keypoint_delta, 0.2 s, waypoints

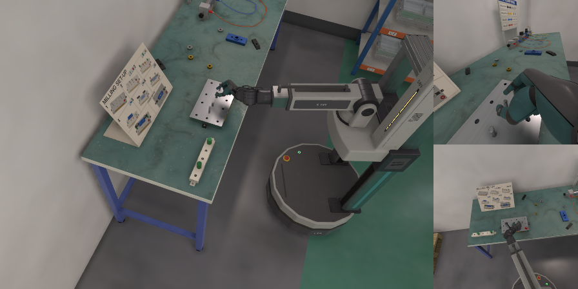R 100 1331 1216, -72 68 11, 13 -3 99, 9, tips 16 30 122, 16 73 123, 7 34 74, -8 29 68, -18 31 59. Base. Camera 1415, 6 83 55, 100 -7 0

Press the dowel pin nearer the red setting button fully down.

R502503494495495478494496500t500492500i500505500m500501510r500501506l500501506 B500500500
